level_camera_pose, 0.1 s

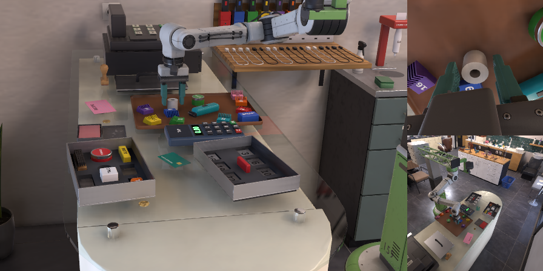R -85 626 1801, 0 100 0, 97 0 26, 49. Base. Camera 1660, 1 38 92, 100 -3 0
R479656700500600500597500526049 B500500500

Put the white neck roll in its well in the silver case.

R479656700499600500597501526029
